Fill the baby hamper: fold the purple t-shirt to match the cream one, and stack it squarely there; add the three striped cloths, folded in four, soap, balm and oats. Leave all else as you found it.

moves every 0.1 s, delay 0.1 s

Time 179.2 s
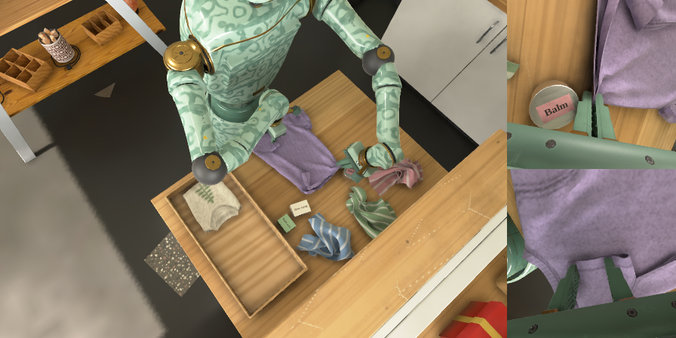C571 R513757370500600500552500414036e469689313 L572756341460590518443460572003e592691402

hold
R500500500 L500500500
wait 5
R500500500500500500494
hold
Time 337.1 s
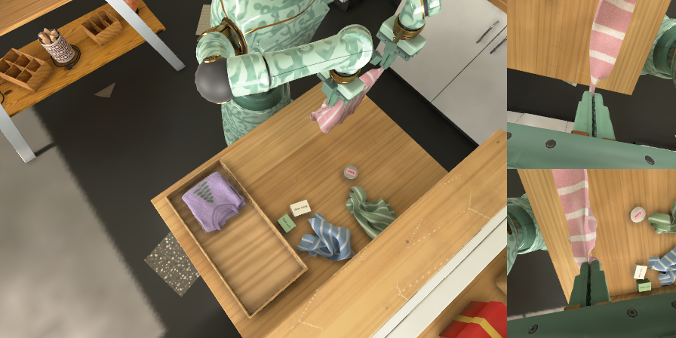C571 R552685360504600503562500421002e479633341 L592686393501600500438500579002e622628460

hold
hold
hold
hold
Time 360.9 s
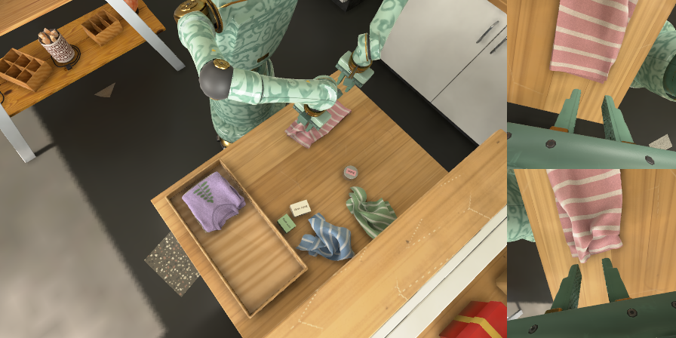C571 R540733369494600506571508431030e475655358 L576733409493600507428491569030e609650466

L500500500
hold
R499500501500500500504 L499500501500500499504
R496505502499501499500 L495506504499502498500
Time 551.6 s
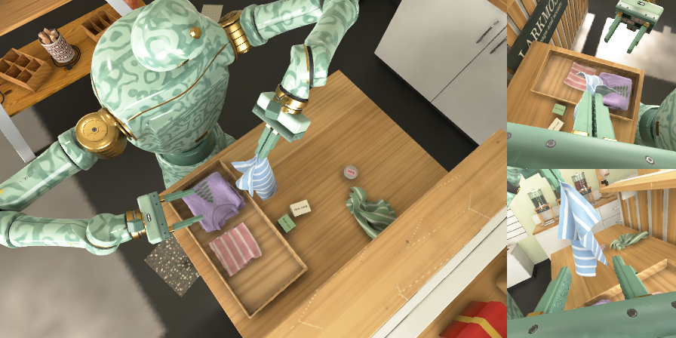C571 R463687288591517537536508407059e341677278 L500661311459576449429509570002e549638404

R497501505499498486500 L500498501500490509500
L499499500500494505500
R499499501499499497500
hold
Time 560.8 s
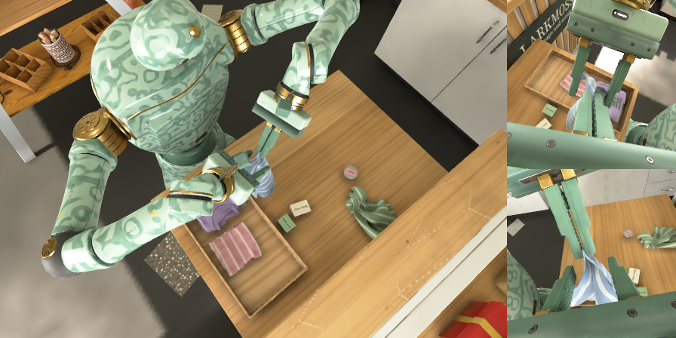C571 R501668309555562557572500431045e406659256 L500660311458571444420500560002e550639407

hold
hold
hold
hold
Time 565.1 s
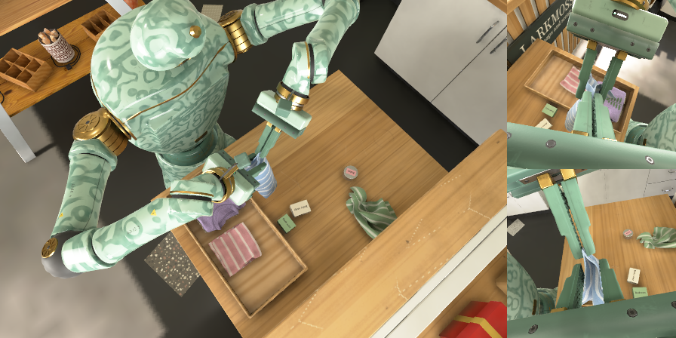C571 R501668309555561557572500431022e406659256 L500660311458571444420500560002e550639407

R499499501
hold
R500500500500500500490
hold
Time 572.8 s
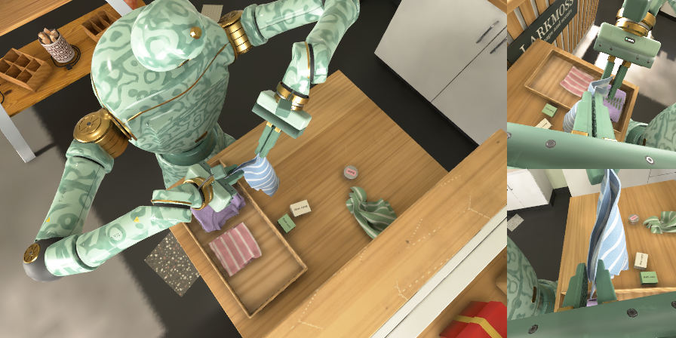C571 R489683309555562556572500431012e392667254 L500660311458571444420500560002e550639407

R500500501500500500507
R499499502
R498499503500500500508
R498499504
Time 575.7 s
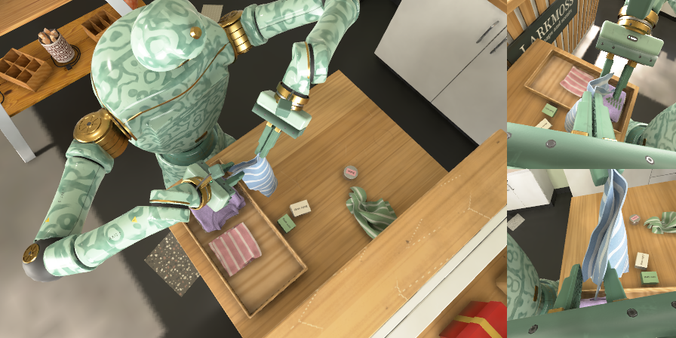C571 R487682308554562557573500431026e391667254 L500660311458571444420500560002e550639407

R498496490
R500496490
R501496489500500500497
R501495489500500500496
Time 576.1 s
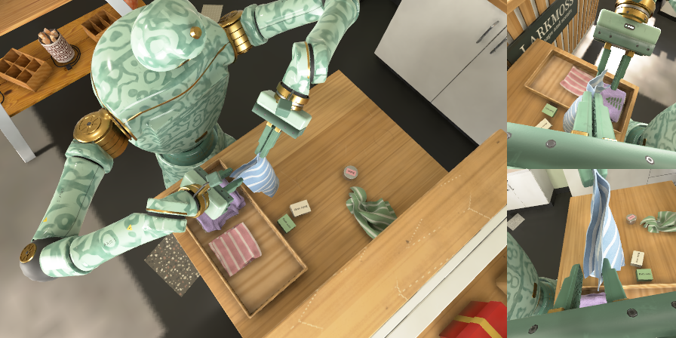C571 R487680303554562557573500431026e390667254 L500660311458571444420500560002e550639407

R501495488
R502495489
R502496492
R501497496
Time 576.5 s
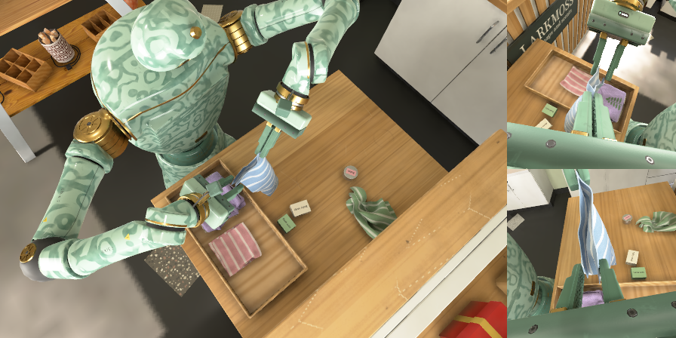C571 R488678298554562557573500431022e390667254 L500660311458571444420500560002e550639407

R500499499
hold
hold
hold
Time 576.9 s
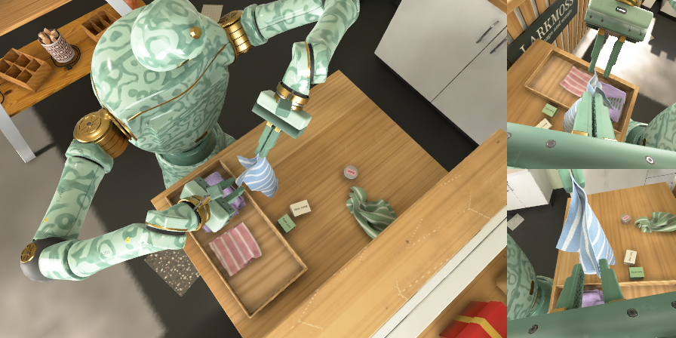C571 R488677297554562557573500431022e390667254 L500660311458571444420500560002e550639407

hold
hold
hold
hold
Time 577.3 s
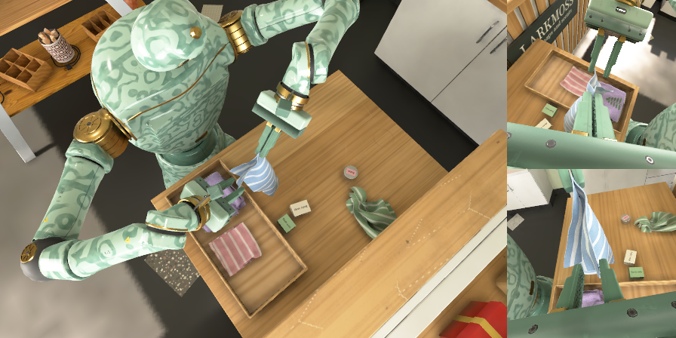C571 R488678297554562557573500431022e390667254 L500660311458571444420500560002e550639407

hold
hold
hold
hold
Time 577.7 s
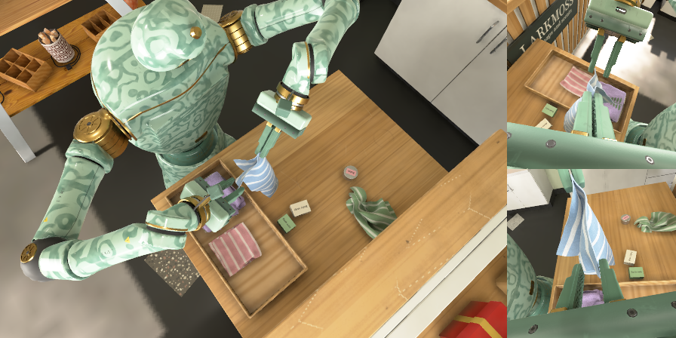C571 R488678297554562557573500431022e390667254 L500660311458571444420500560002e550639407

hold
hold
hold
hold
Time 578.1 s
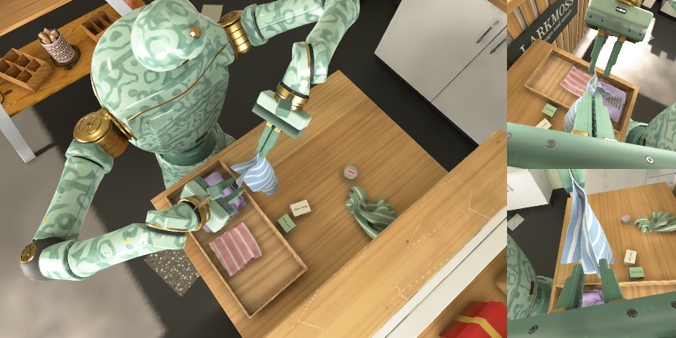C571 R488678297554562557573500431022e390667254 L500660311458571444420500560002e550639407

hold
hold
hold
hold
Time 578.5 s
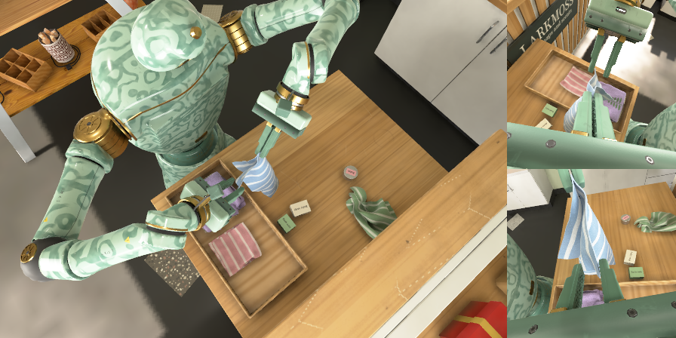C571 R488678297554562557573500431022e390667254 L500660311458571444420500560002e550639407

hold
hold
hold
hold
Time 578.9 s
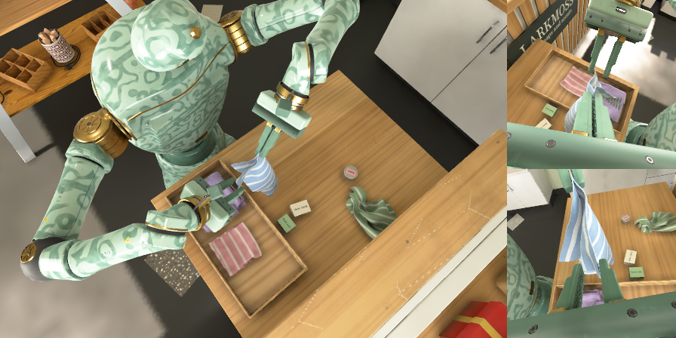C571 R488678297554562557573500431022e390667254 L500660311458571444420500560002e550639407

hold
hold
hold
hold
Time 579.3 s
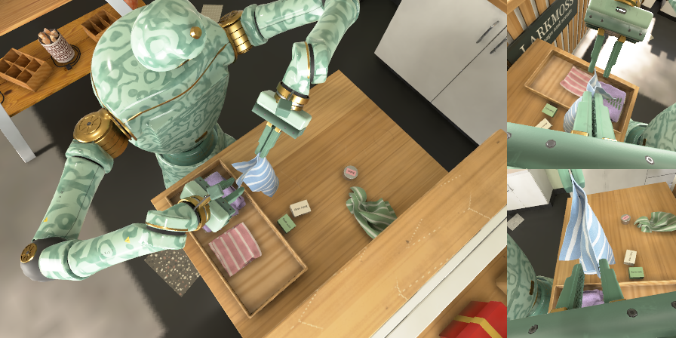C571 R488678297554562557573500431022e390667254 L500660311458571444420500560002e550639407

hold
hold
hold
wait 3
R503503502500501500503
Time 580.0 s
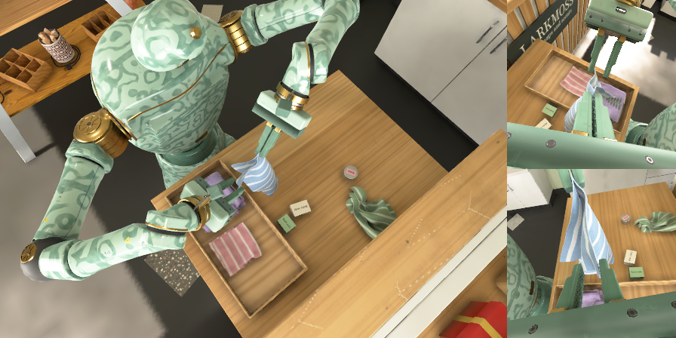C571 R488678297554562557573500431022e390667254 L500660311458571444420500560002e550639407

R507506503
R508507503e506497500
R507506503e503497500
Re502499500
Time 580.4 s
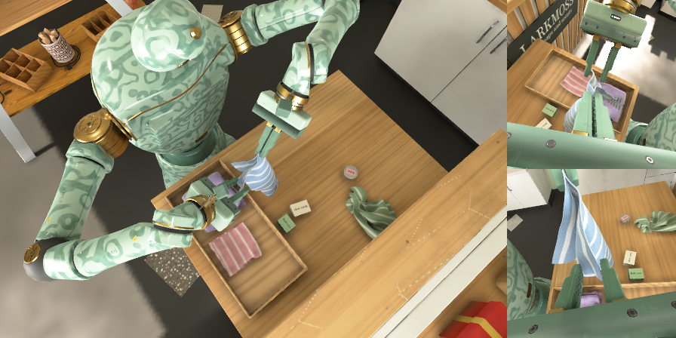C571 R491680298554562557572500431025e392667254 L500661311458571444420500560002e550639407

hold
hold
R500500500500500500494
hold
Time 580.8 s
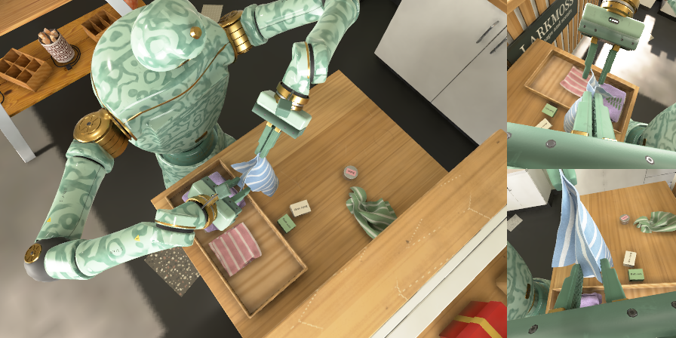C571 R491681298555562557572500431025e393666254 L500660311458571444420500560002e550639407

hold
hold
R499499501
hold
hold
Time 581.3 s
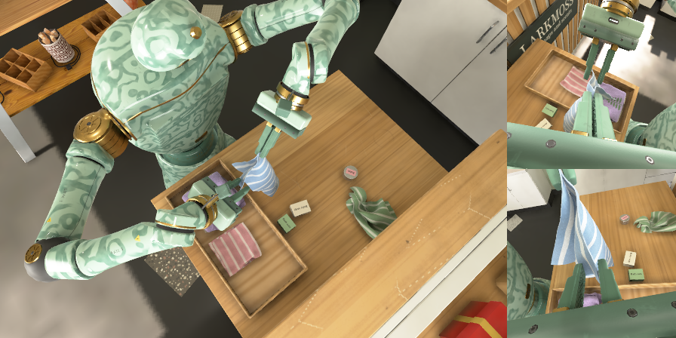C571 R491681298555562557572500431019e393667254 L500660311458571444420500560002e550639407

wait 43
R500500500500500500493
hold
hold
R499499501
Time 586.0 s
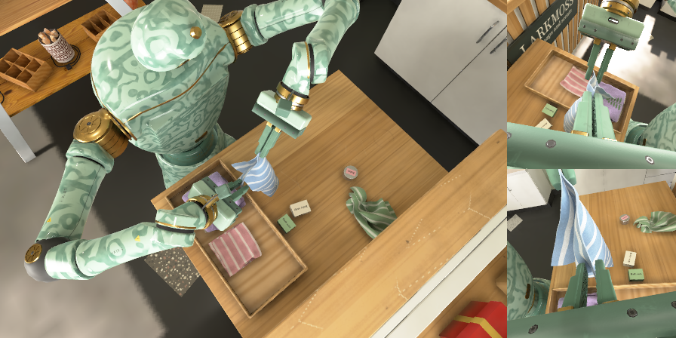C571 R491681298555562557572500431012e393667254 L500660311458571444420500560002e550639407

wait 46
R500499501500500500496
hold
hold
R499500500500500500497
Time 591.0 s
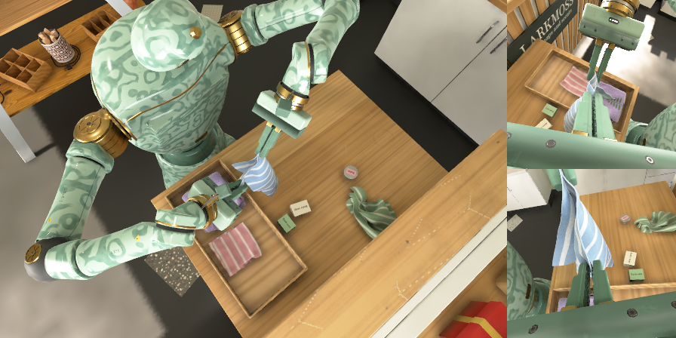C571 R492681298555562557572500431006e393667254 L500660311458571444420500560002e550639407

hold
R500500500500500500506
hold
hold
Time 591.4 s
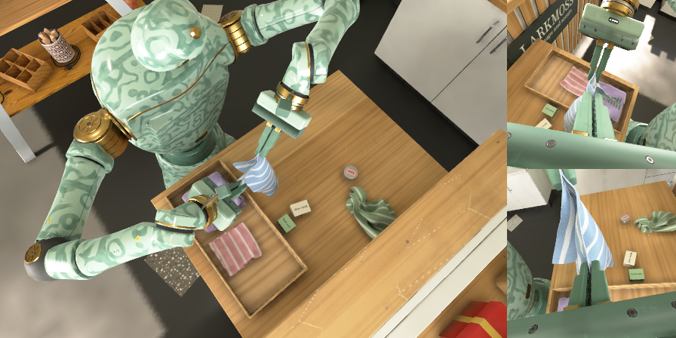C571 R491681298555562557572500431006e393667254 L500660311458571444420500560002e550639407

R499499501500500500495
hold
hold
hold
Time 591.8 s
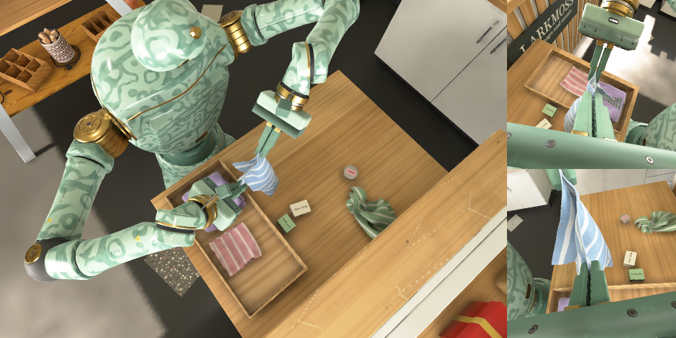C571 R491681298555562557572500431002e393667254 L500660311458571444420500560002e550639407

hold
hold
hold
hold
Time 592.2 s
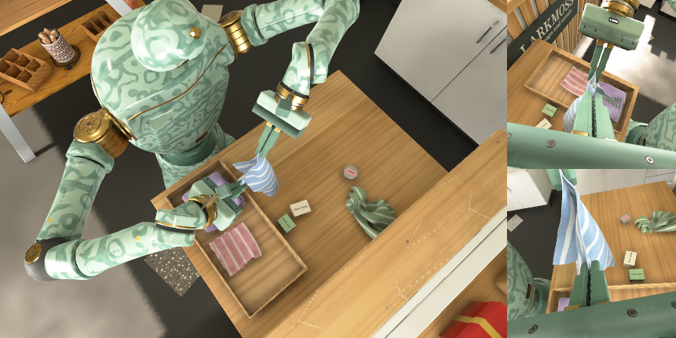C571 R491681298555562557572500431002e393667254 L500660311458571444420500560002e550639407

L499500500500500500510
L499500500500500500518
hold
L500499501500500500505
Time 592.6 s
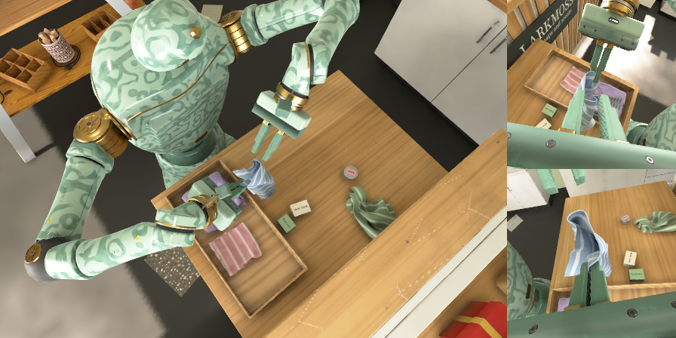C571 R491681298555562557572500431002e393667254 L500661311458571444420500560020e550639407

R500498500 L502493504
R500496500 L506486508500500500505
R500494501 L509483513
R499492501 L511484517499500501500e500497518
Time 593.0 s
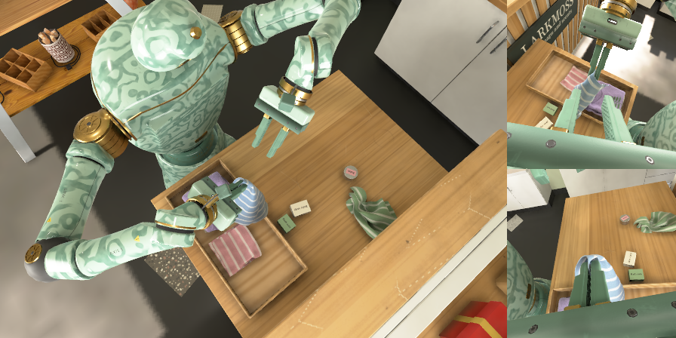C571 R492680298554562557572500431002e393666254 L502657313458571444420500560030e550639408

R499489501497501503500 L513492519496499503500e506507526
R499486501494501506500 L514501520492498505505
R500483503493500507500 L516510523491498506500
R500479504493500507500 L517515526491499507500
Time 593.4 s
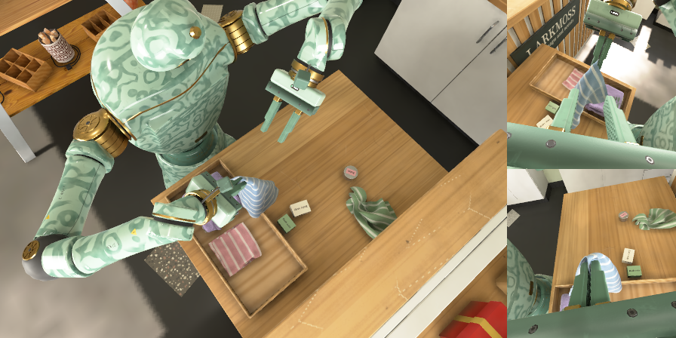C571 R491675298551567553571500430002e395662255 L507655321455564438419500559035e553642419

R500476505493501507500 L516519526490499507500
R500475505492501507500 L514521525490498507505
R500477505492500507500 L511523522491498507500
R500478505493500507500 L507523517491499507500
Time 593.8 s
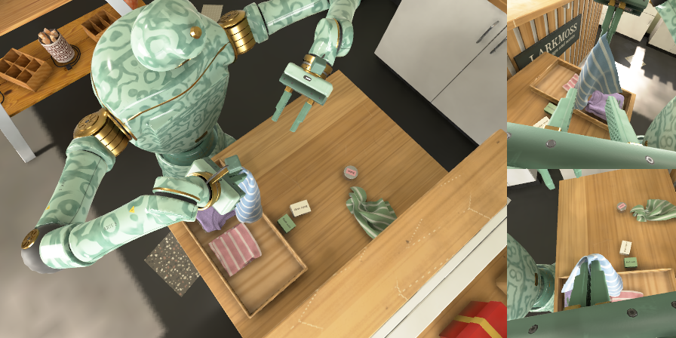C571 R492665300544578545571500430002e401651258 L514663332451549428417500556040e556658437

R500480505493501507500 L504524512490499507500
R500481505493501507500 L501526509489499508500
R501482505493500506500 L499529508488499508500
R501482505493500507500 L498531507488499508500
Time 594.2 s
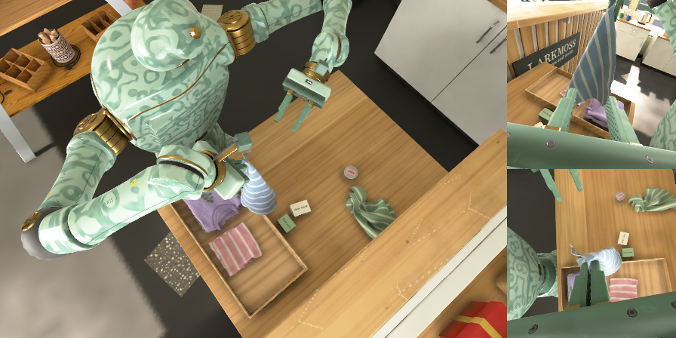C571 R492656302536586536570501429002e408641264 L516674336448532421416500555040e554671449

R500484505492500507500 L498531506488499508500
R500485505492500507500 L498529506488499508500
R500488504493500507500 L499524505488499507500
R500491503494500506500 L500517503489499506500
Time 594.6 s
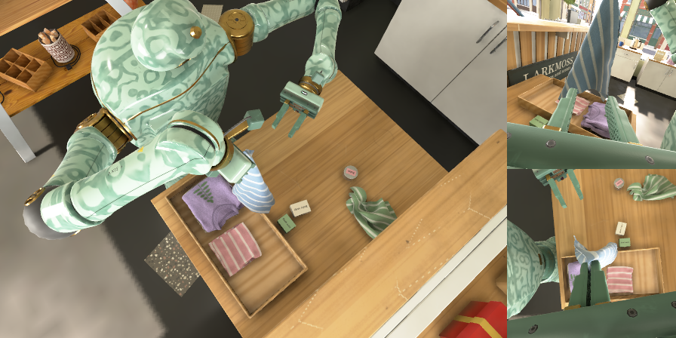C571 R492650304526593527571500429002e413631271 L515687339447510416415499553040e551681457

R500495501496500504500 L500509501493499504500
L499503501
hold
hold
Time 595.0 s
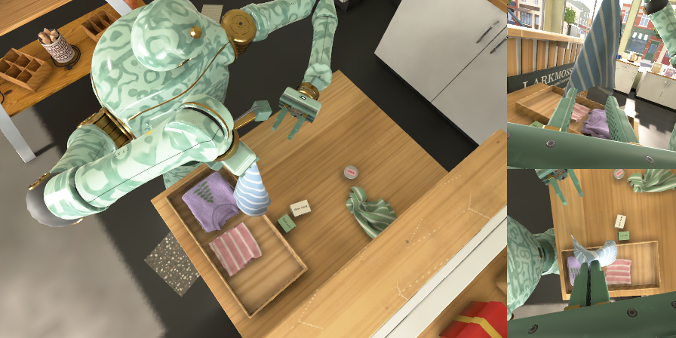C571 R492648305522595522571501429002e417627276 L516691339448500415415500552040e550685459

hold
hold
hold
hold
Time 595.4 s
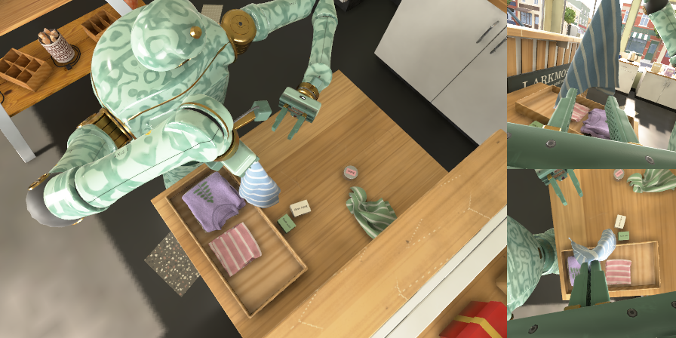C571 R492648305522595522571500429002e417627276 L516691339448500415415500552040e550685459

hold
hold
hold
hold
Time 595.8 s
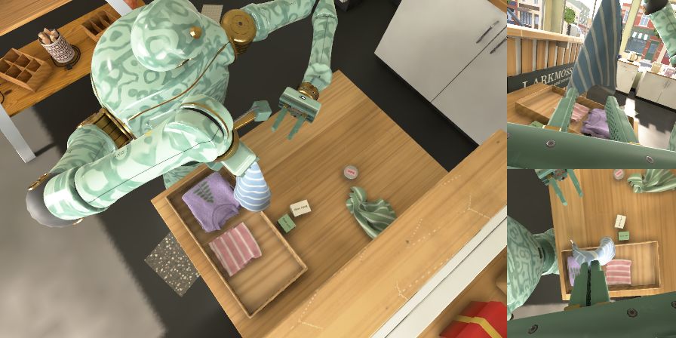C571 R492648305522595522571500429002e416627276 L516691339448500415415500552040e550685459

hold
hold
hold
hold
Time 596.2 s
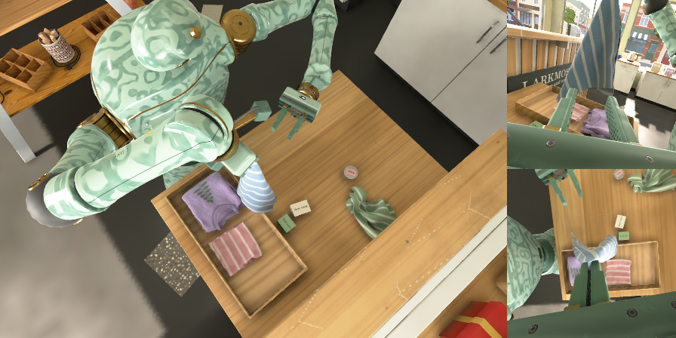C571 R492648305522595522571500429002e416627276 L516691339448500415415500552040e550685459

hold
hold
hold
hold
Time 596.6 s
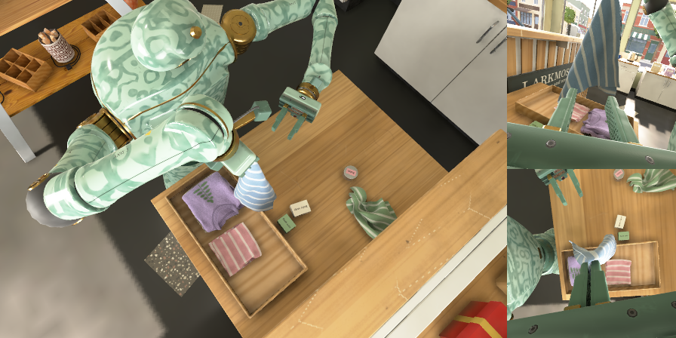C571 R492648305522595522571500429002e416627276 L516691339448500415415500552040e550685459

hold
hold
hold
hold
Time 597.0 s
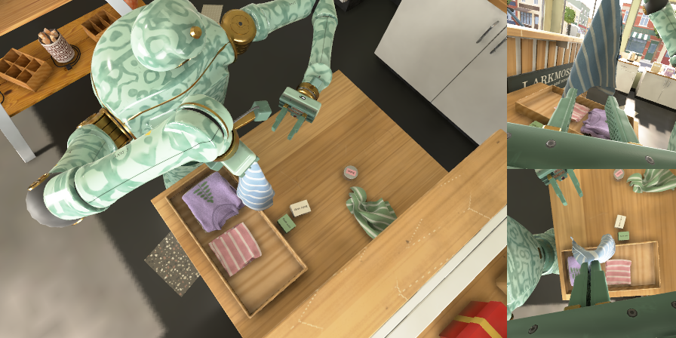C571 R492648305522595522571500429002e416627276 L516691339448500415415500552040e550685459

hold
hold
hold
hold
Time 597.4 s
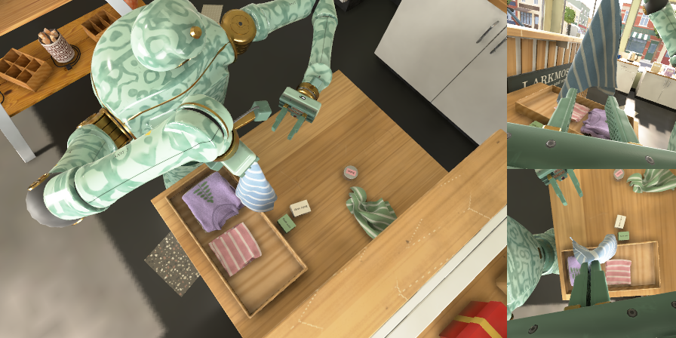C571 R492648305522595522571500429002e416627276 L516691339448500415415500552040e550685459

hold
hold
hold
hold
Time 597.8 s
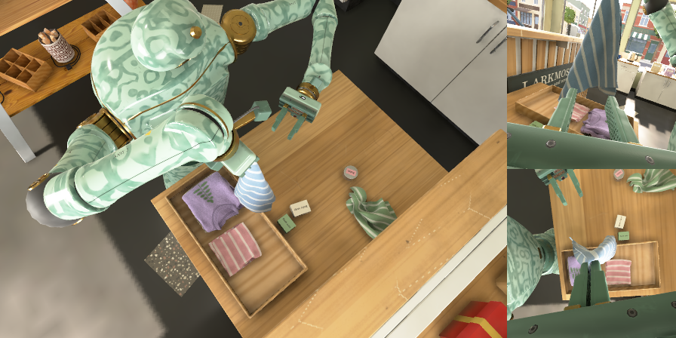C571 R492648305522595522571500429002e416627276 L516691339448500415415500552040e550685459

hold
hold
hold
hold
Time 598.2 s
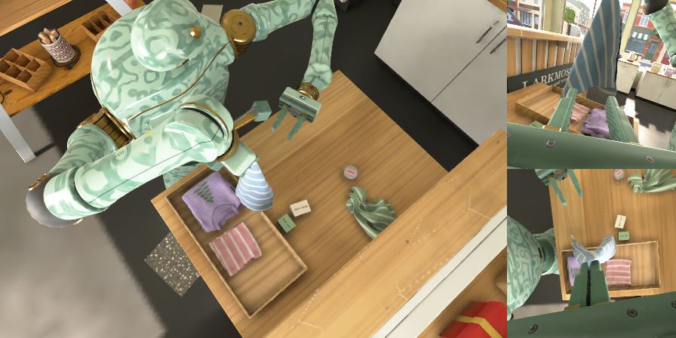C571 R492648305522595522571500429002e416627276 L516691339448500415415500552040e550685459

hold
hold
hold
hold
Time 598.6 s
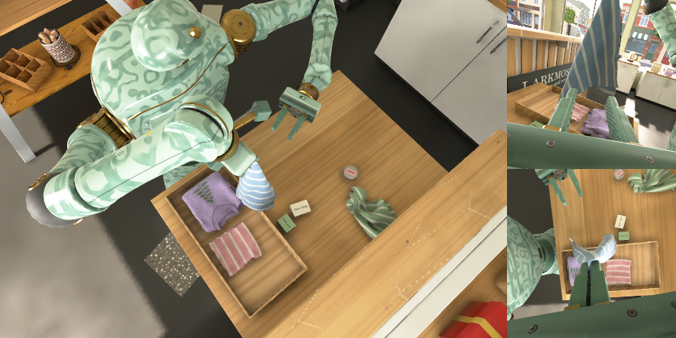C571 R492648305522595522571500429002e416627276 L516691339448500415415500552040e550685459

hold
hold
hold
hold
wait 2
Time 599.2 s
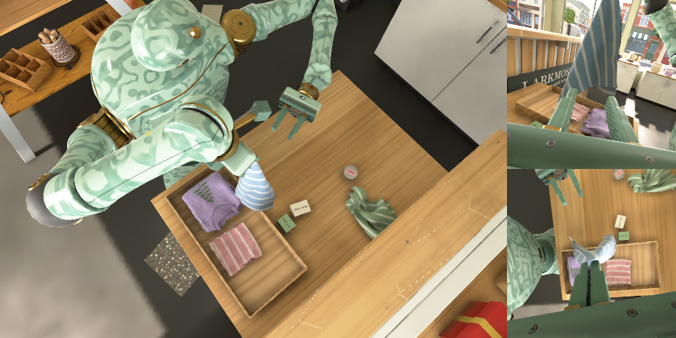C571 R492648305522595522571500429002e416627276 L516691339448500415415500552040e550685459

hold
hold
hold
hold
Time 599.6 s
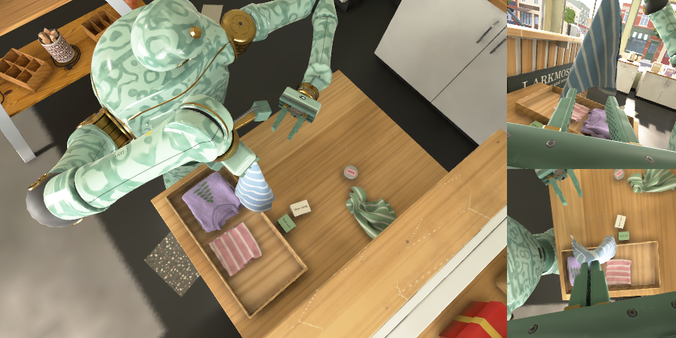C571 R492648305522595522571500429002e416627276 L516691339448500415415500552040e550685459

hold
L493498501504497498497
L487497501507493497494
L488495501506493497500
hold
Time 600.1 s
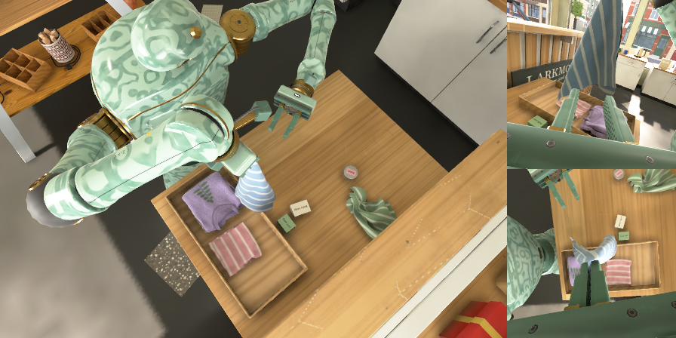C571 R492648305522595522571500429002e417627276 L512690340454508412411499546034e549682460

L499499501
hold
hold
hold
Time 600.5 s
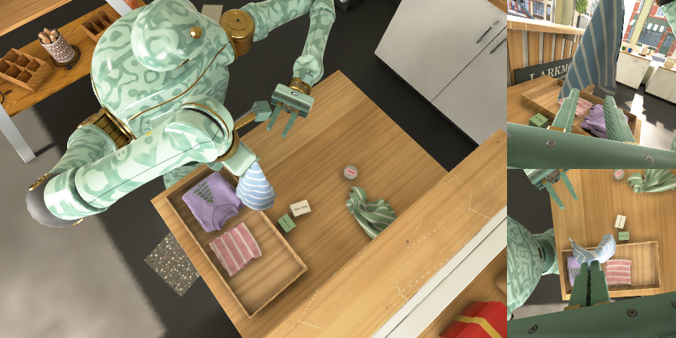C571 R492648305522595522571500429002e417627276 L512690340454509412411499546034e549682460

hold
hold
hold
hold
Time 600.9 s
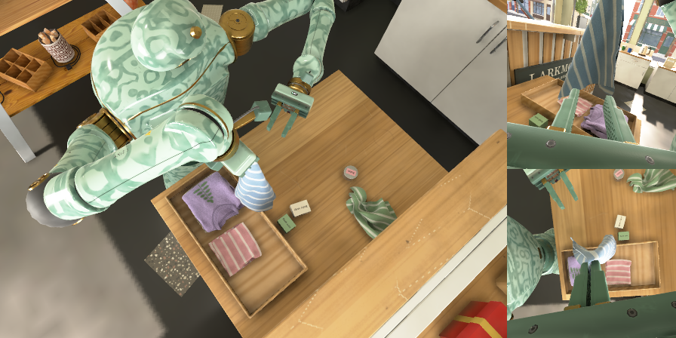C571 R492648305522595522571500429002e416627276 L512690340454509412411499546034e549682460

hold
hold
hold
hold
R499499499500503500500 L498499498501501500488
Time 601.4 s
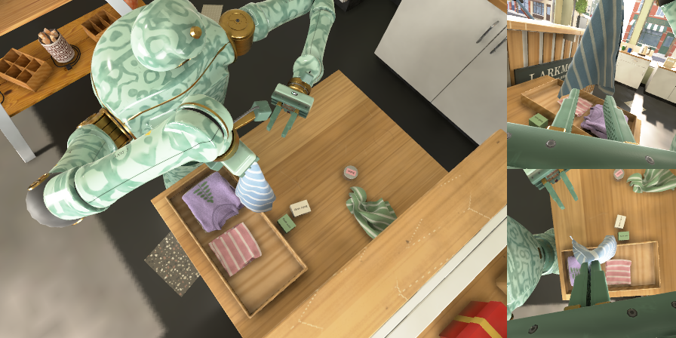C571 R492648305522595522571500429002e416627276 L512690340454509412411499546034e549682460

R499499497500505500500 L497499495503501499500
R500500495499506500500 L497498492504501498500
R500500494499507500500 L497498491504502497500
R500499494500507500500 L496498490503502497500
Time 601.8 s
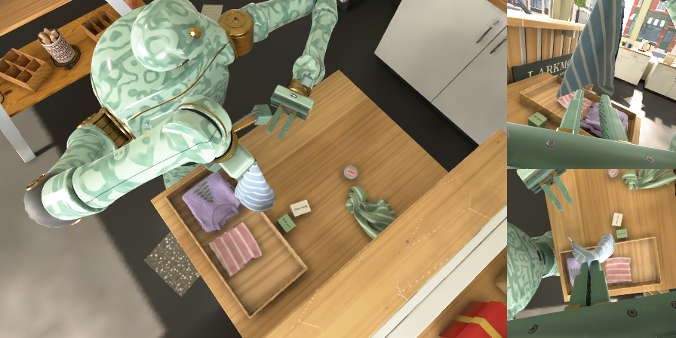C571 R492648303523595520565500424002e416627276 L511689337453514413412499547022e551680457

R499499494500507499500 L496498489503501498500
R499499493500507499500 L496498488504501498500e508484483
R499499493500507500500 L496498488504502498500e507481481
R500499493500506500500 L496497489503502498500e506484484
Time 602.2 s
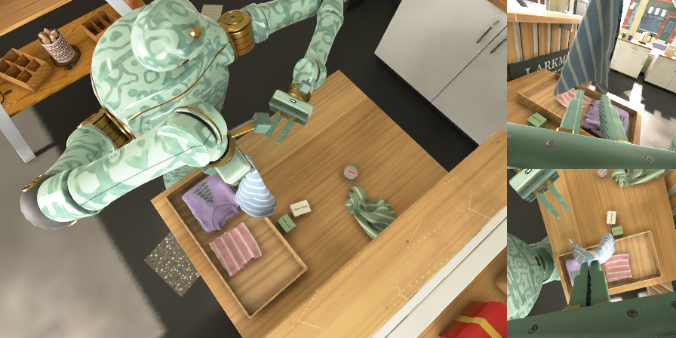C571 R492648300526595518557500418002e414627275 L509689332451520415413499550022e555675450

R500499493500506500500 L496498489503501497500e505485484
R500500493500507500500 L496498490504501497500e504484485
R500499494499507500500 L496498491504501497500
R500500496499507500500 L497499493504501498500
